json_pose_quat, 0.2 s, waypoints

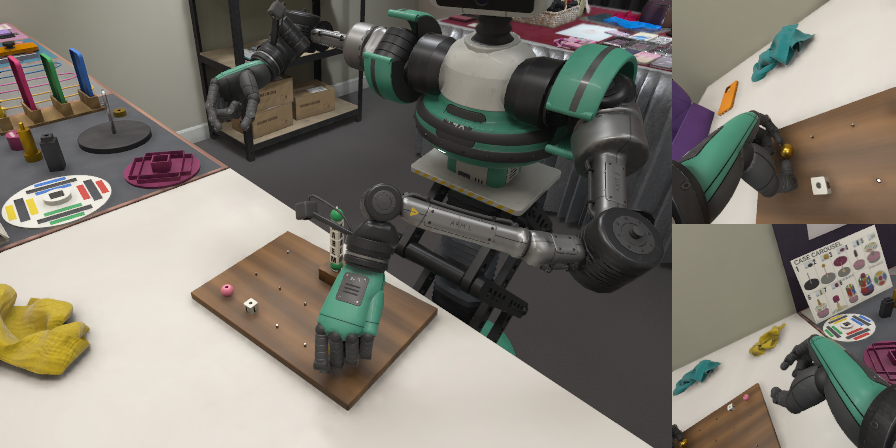R 492 -227 216, 54 61 -57, 75 -66 1, 18, tips 15 24 124, 15 70 125, 7 43 75, -10 40 66, -21 39 60. L 606 144 17, 1 -1 -100, -93 -37 0, 16, tips 17 -25 106, 17 -68 108, 6 -43 74, -10 -40 66, -22 -39 59. Camera 932 464 557, -58 -58 -57, -70 71 0
{"right": {"position": [0.492, -0.227, 0.216], "rotation": [0.187, -0.806, -0.370, -0.423], "gripper": 0.018, "thumb": [0.015, 0.024, 0.124], "index": [0.015, 0.070, 0.125], "middle": [0.007, 0.043, 0.075], "ring": [-0.010, 0.040, 0.066], "little": [-0.021, 0.039, 0.060]}, "left": {"position": [0.606, 0.144, 0.017], "rotation": [0.002, 0.828, -0.560, 0.004], "gripper": 0.016, "thumb": [0.017, -0.025, 0.106], "index": [0.017, -0.068, 0.108], "middle": [0.006, -0.043, 0.074], "ring": [-0.010, -0.040, 0.066], "little": [-0.022, -0.039, 0.059]}}

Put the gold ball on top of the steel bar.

{"right": {"index": [0.015, 0.069, 0.125], "ring": [-0.010, 0.040, 0.065]}, "left": {"position": [0.607, 0.141, 0.012], "rotation": [0.002, 0.828, -0.560, 0.005], "gripper": 0.011, "thumb": [0.018, -0.029, 0.106], "index": [0.018, -0.064, 0.108], "middle": [0.006, -0.044, 0.073], "ring": [-0.010, -0.040, 0.065]}}
